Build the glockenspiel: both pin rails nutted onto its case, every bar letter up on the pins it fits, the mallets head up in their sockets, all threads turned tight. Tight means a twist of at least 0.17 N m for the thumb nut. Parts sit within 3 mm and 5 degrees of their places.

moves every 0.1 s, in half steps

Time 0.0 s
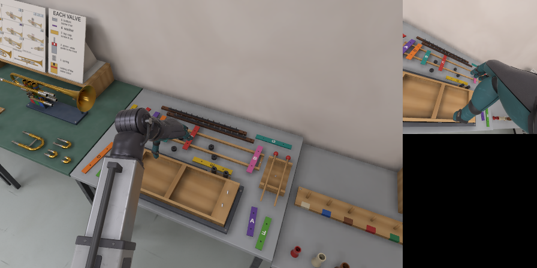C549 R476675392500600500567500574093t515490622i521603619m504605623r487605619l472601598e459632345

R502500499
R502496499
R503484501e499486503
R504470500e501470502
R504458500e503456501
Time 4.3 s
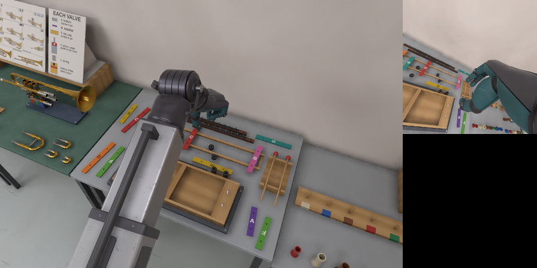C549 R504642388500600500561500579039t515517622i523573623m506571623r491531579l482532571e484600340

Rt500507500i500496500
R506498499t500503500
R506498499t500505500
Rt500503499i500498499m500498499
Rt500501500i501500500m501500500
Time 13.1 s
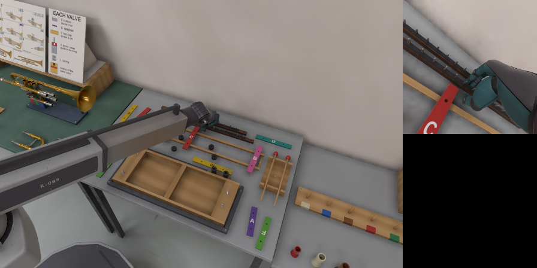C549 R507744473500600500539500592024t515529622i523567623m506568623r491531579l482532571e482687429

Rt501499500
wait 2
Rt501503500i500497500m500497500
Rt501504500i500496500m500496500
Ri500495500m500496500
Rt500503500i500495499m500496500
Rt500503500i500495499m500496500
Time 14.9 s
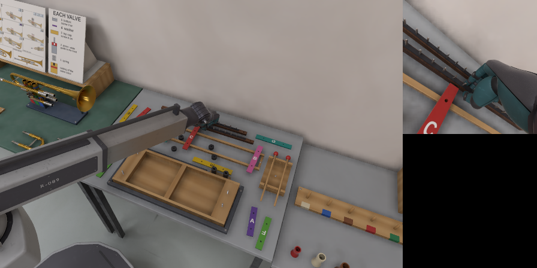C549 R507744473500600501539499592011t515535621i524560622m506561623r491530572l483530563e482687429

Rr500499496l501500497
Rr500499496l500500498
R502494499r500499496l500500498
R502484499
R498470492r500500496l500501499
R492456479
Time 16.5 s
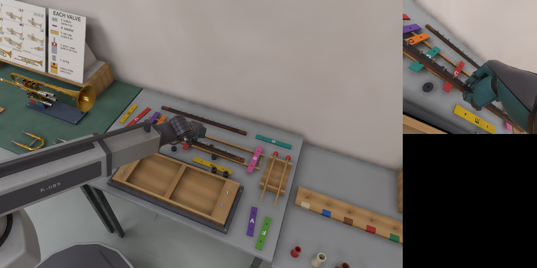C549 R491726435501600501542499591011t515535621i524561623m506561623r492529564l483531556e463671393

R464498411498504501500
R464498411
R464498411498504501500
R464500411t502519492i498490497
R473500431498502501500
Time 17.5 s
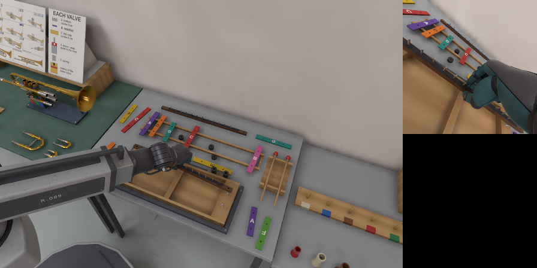C549 R479726407500600500545500589011t515535621i523561622m506560623r492529564l483531556e449669369

R501508502500498500500
R498514501500496500500
R500512500500496500500
hold
hold
hold
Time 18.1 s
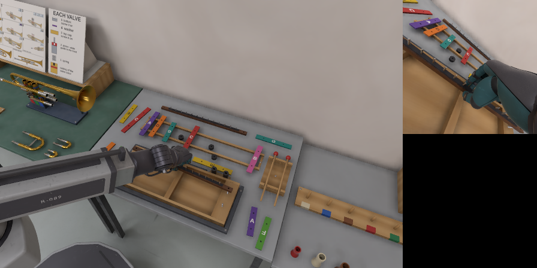C549 R479728408500600500543500590011t515535621i523561622m506560623r492529564l483531556e450671368

hold
R501502502
hold
R501506502
R500508500
R500510500
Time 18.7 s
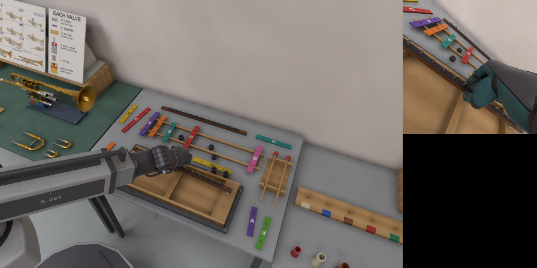C549 R478729408500600500543500590011t515535621i523561622m506560623r492529564l483531556e450672369

R500508500
hold
R503502501
hold
hold
R500500500
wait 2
Rt501519492
hold
R501508502
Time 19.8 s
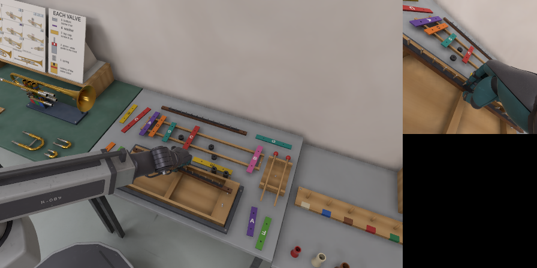C549 R478731408500600500543500590011t515535621i523561622m506560623r492529564l483531556e450673369

R500516500
R500522500
R500520500
R501512502
hold
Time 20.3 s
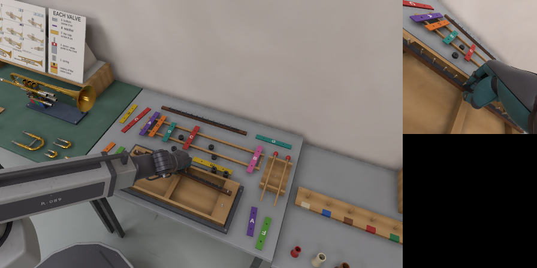C549 R478735408500600500543500590011t515535621i523560622m506560623r492529564l483531556e450677369

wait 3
Rt500509497i499495499m500494498r500500499
Rt501500500i501500500m501500500r500499500l499500500
Rt500499500i500501500m500501500r499500500l499500500
Rr500501500l501500500
Rt500500499i499501500m499501500r500501500l501500500
Rt500499500i500501500
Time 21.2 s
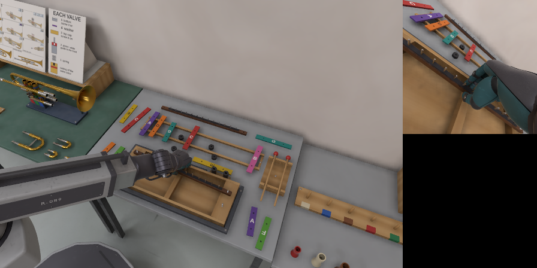C549 R478735408500600500543500590015t515532622i523562623m506562623r492529565l483531556e450677369

Rt500495500i500505500m500505500l500500501
Rt500491500i501509500m500508499r500500503l500500506
Rt500493500l500501510
Ri500504500r499501510l500500506
Rr499501507l500500506
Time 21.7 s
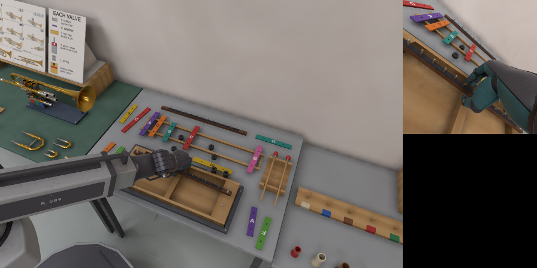C549 R478735408500600500543500590031t515524621i524571623m506570622r492529571l482531563e450677369

Rr499502507l500500505
Rr500501503
Rr500501502
Rl500501502
Rr500500501l500501502
Rl500501502
R502490499t500501500i501499500l500501502
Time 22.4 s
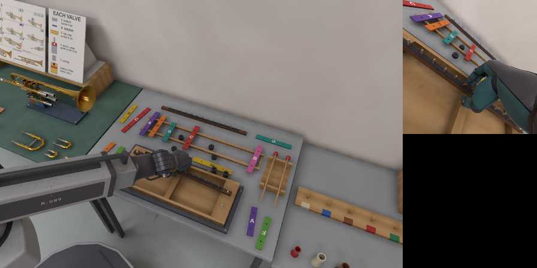C549 R478735408500600500543500590032t515524621i523571623m506570622r491531578l482532569e450677369

R502470499t501505499i500499500m501499500r500500499l500501501
R504454509t500500501i500501500m501500500r500500499
R509446522t500502500i499500500m500499500
R516462548t501509498i500496500m500496499r500499497l501500498
R526490576501498502500t500499500i500499500m500500501r500500499l500500501
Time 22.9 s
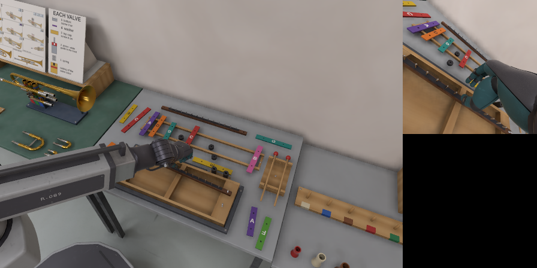C549 R479725411500600500543500590029t515526622i523571623m506570622r491531578l482532570e451668373

R531512596r500500501
R533520602502498499500m500502501r500500501
R532520602502498499500
R532518602
R533518602500498500500
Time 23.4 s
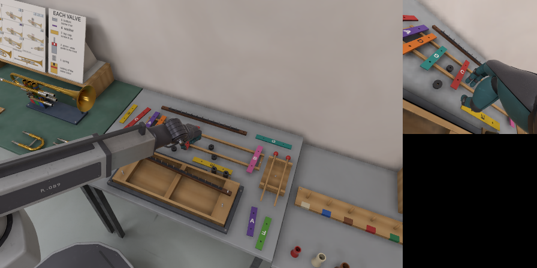C549 R488728438499600500541500591030t515525622i523570623m506570623r491531578l481532571e461673396

R533518602
R533520602502498499500
R532518600
R532518602502498499500
R532516600
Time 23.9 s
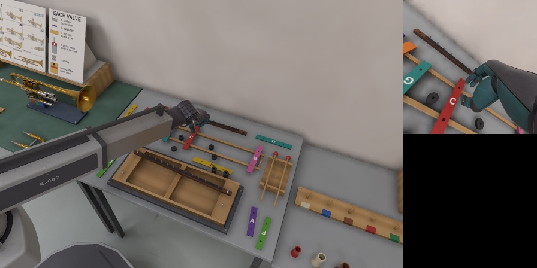C549 R496733465499600500540501592030t515525622i523570623m506570623r491531578l481532571e472677421

R531514601502498499500
R532508600
R525504579
R515502540
hold
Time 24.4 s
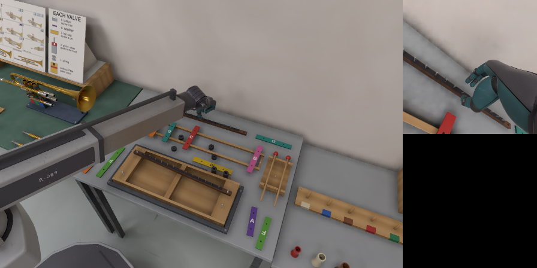C549 R503735486499600500539500592030t515525622i523570623m506570623r491531578l481532571e479680441

hold
R499500498500498500500
hold
R502500499500500500500
hold
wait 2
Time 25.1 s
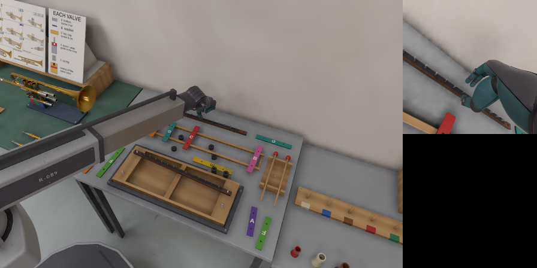C549 R503735486500600500539500592030t515525622i523570623m506570623r491531578l481532571e479680440

R502512499
R502526499
R501532497502500499500
R499530498
R500524500
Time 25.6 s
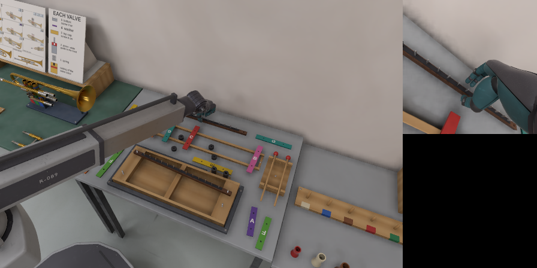C549 R503740486500600501538499592030t515525622i523570623m506570623r491531578l481532571e479685440

R500518500
R502510499
R502504499
hold
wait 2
Rt500504500i500498500m500496500
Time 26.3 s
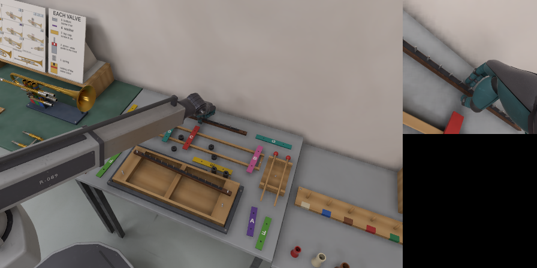C549 R503743486500600501539499592030t515525622i523570623m506570623r491531578l481532571e479687440

Rt500505500i500497500m500494500
Rt500505500
Rt500504500i500497500m500494500
Rt500504500i500497500m500494500
Rt500504500i500497500m500494500
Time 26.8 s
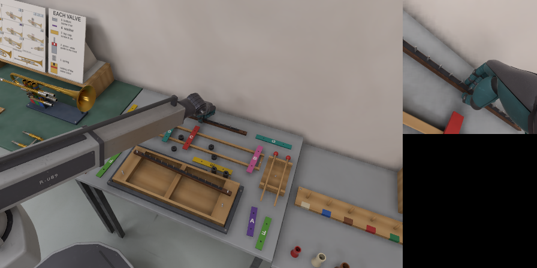C549 R503743486500600501539499592017t515531622i523566623m506561623r491531578l481532571e479687440

Rt500504500i500496500
Rt500499500m500500499
Ri500496500m500500499
Ri500496499
Ri500496499
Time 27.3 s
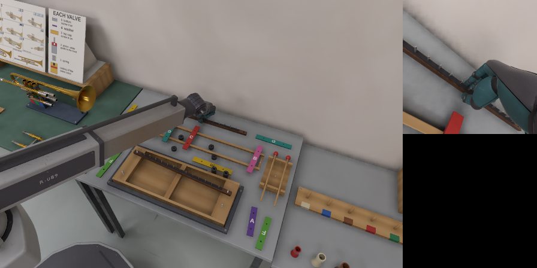C549 R503743486500600501538499592015t515531622i523561623m507561623r491531578l481532571e479687440

Ri501500500
Rt501510497i500499500m500495498r500500498l501500499
Rt502518494i499495499m499491497r500499496l502499496
Rt503523491i498490497m499489495
Rt502521492m499488495r500499496l502499496
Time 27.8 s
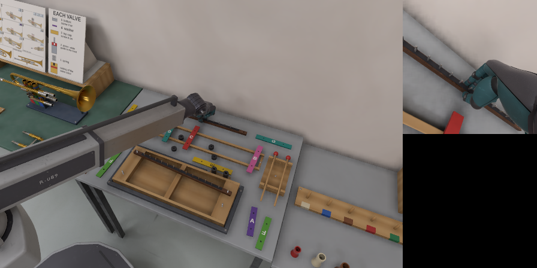C549 R503743486500600501538499592011t515534621i524560622m506560623r492530575l483531567e479687440

Rt502521492i498489497m499487494r500499496l502500496
Rr500499496l501499496
Rr500499496l501499496
Rt503522491r500499496l501499496
Rr500499496
Rr500499496
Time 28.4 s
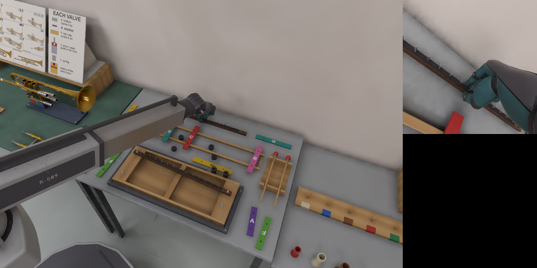C549 R503743486500600501539499592010t515533622i523559622m506559623r492529569l484530559e479687440

Rr500499496l500501499
R500494500
R499482498
R490470498t502522491r500500497l500501499
R473460495
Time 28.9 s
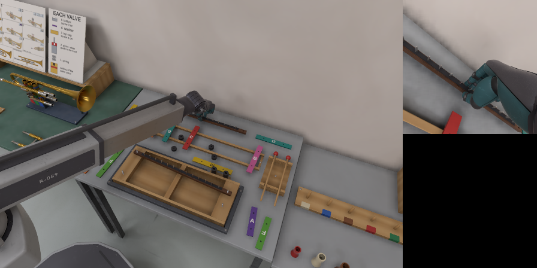C549 R502740485500600501539499592010t515533622i523559622m506559623r492528566l483531557e478685440

R454452493
R438444490
R428440488
R425438487
R426436489r500501498
